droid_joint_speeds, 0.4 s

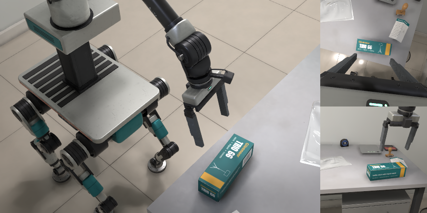R joints 5 50 2 74 1 43 -11, 694 -27 191, 24 3 -97, 13 -99 0, 128. Torso joints 230. Camera 1188 -673 1175, -50 45 -74, 72 69 -6

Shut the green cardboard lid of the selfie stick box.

done
